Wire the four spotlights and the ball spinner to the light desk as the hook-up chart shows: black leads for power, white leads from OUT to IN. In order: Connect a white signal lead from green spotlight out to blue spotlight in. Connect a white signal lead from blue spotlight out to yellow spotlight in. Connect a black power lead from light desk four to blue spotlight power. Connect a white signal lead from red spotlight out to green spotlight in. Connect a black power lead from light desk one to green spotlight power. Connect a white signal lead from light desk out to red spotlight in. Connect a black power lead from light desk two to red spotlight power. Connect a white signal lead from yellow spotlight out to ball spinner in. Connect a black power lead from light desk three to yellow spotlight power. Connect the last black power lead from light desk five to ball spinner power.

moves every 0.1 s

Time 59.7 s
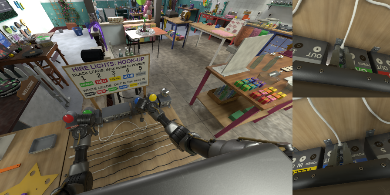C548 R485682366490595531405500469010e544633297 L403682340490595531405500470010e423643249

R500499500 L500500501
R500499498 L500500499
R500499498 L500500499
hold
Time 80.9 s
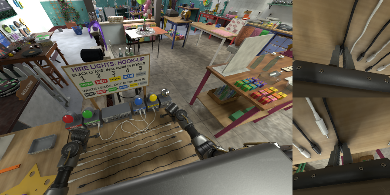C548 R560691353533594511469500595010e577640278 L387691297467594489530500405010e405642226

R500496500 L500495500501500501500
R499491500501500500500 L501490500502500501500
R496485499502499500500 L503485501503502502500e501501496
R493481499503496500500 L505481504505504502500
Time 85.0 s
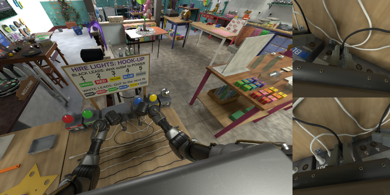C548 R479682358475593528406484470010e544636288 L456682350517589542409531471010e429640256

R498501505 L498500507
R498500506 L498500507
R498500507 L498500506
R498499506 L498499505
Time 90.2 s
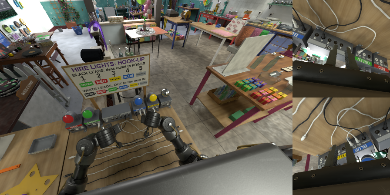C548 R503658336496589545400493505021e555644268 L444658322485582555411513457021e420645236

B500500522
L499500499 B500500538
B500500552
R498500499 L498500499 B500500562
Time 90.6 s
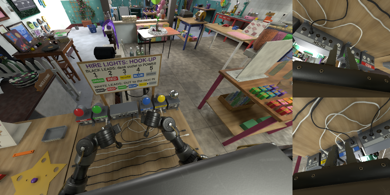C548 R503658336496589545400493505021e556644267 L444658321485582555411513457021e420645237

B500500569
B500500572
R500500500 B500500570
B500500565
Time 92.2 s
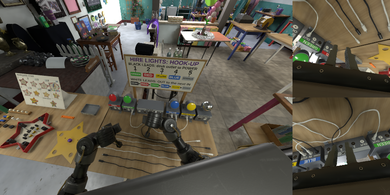C548 R507659335499589546401493511021e557645267 L443659322484582554412513454021e420645236

R532507492500515501500 L492506504498492499500
R538508491499518501500 L489508505497489499500
R540509490499518501500 L487509505497488498500
R540509490500518501500 L486510506497487498500
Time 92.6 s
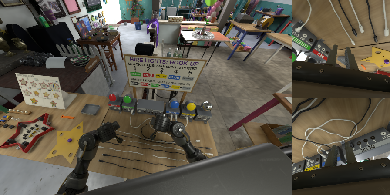C548 R523663331509589544407491536021e568645262 L438662324477585547421512440021e419644239

R540509490500519500500 L486510506497487498500
R541509489499519500500e521499484 L487510506496487498500
R540509489499519501500 L487509506496487498500
R540509489500519501500 L487509506497487498500
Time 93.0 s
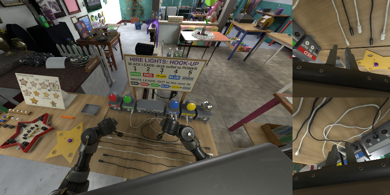C548 R541667326519590539422490561021e578645255 L432667327472588537435511425021e420643243

R540509489500519501500 L487509505497487499500
R540509489499518501500 L487509505496487499500
R540509488499519501500 L487510506496487498500
R540509488500519500500 L487510506497488498500
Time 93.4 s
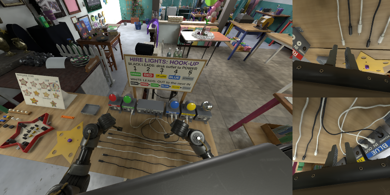C548 R558671321528591532442490581021e587643247 L426671330467591526451508413021e419642248

R540509488500518500500 L487509505497488498500
R539509489499518501500 L487509505497487498500
R539509488499519501500 L487509506497487498500
R539508488500519500500e507495482 L487509506497487499500
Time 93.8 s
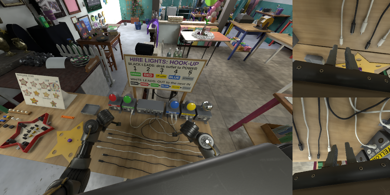C548 R575675316534591522467490594021e593640239 L420675332466593515469504405021e419640253

R539508489500519500500e505496483 L489509505497487499500
R538509489499518501500 L490508505497489498500
R534508489499516501500 L491507504497491498500
R525505492500512500500 L494504503498494499500
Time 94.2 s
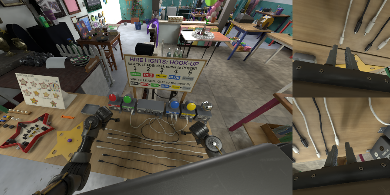C548 R590678311537592512492491599021e593639232 L416679334466594506484500401021e419638258

R517503494500508499500 L496503501499496500500
R508501498500504499500
hold
R500500500
hold
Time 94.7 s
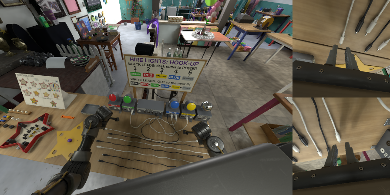C548 R594679310538592510497491600021e594638231 L416679334466594505486500401021e418638259

R500501500 L500501500
R500507499497500502500 L500507500
R500513498494500503500 L500513500
R500518498494500503500 L499518501
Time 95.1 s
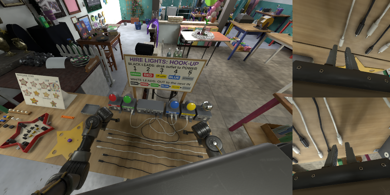C548 R594683310536593505497496600021e591640232 L416683334466594505486500401021e417638259

R500520499495500502500 L499519501
R501518499497500501500 L500517500
R501513499 L501513499
R500508499 L501509499
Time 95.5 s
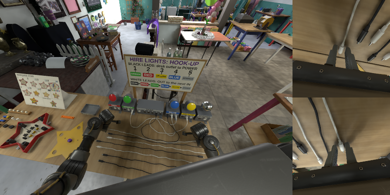C548 R594690309534594501497500600021e590640233 L416690334466594504486500401021e414637259

R500504500 L500505500
R500502500
hold
hold
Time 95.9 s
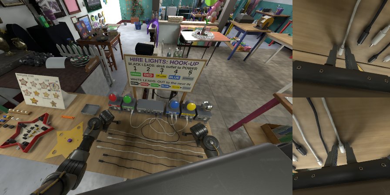C548 R594691309534594501497500600021e591640233 L416691335466594505486500401021e414637259

R500500500500500501479 L500500499500501500479
hold
R500500500500500500500
hold
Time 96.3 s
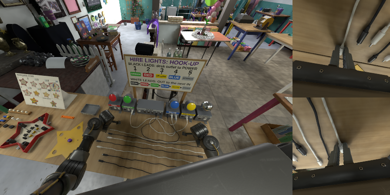C548 R594691309534594501497500600010e590640233 L416691334466594505485500401010e414637259

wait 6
R499500501
hold
R500500500
hold
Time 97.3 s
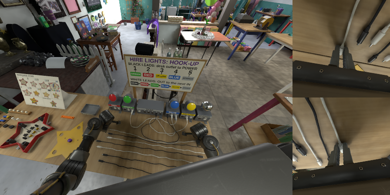C548 R594691309534594501497500600010e590640233 L416691334466594505486500401010e414637259

hold
hold
R500496500 L501496500501500500500
R499491500 L501491500503500500500
R494484502502498499500 L501485501505501501500
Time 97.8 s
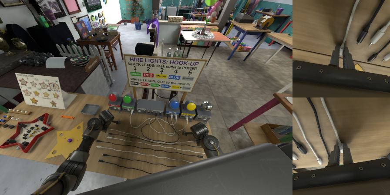C548 R594689309534594501497500600010e589640232 L416689334466594507485502401010e413637258

R487479505504495499500 L501482502506503501500
R475479511504492500500 L503484505506508501500
R464481517505488501500 L504487508505513501500
R456483521506484501500 L504490511503516500500
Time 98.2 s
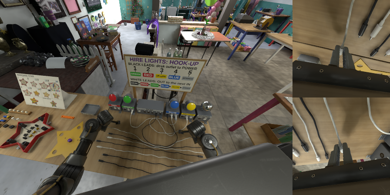C548 R584680314534593512485493599010e590640236 L417682337466592519474510404010e411638256

R452484523506483501500e492505521 L505492512502517499500
R451484523505483501500e487506524 L506493512503518500500
R450484523505482502500 L506493512503518500500
R450484522506482502500 L505493511502518499500
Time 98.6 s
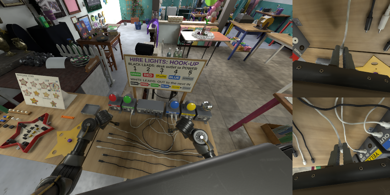C548 R563673324528592528460485591010e587643246 L419679342473591530450513414010e409637256

R450484522506482502500 L506493511502518499500e499499504
R450485522506483502500 L506493511503518500500e497497505
R449487522505483502500 L506492512503518500500e496497505
R448490521504484502500 L506493511502518500500
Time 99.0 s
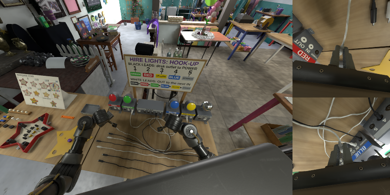C548 R544667333518590540442477578010e580644259 L422676346481590539431516429010e408637257

R446493518503484502500 L506492511502518500500
R447497515501485502500 L506493511502517499500
R445499515501485503500 L506492511503518499500
R445500515501486503500 L506492510503518500500
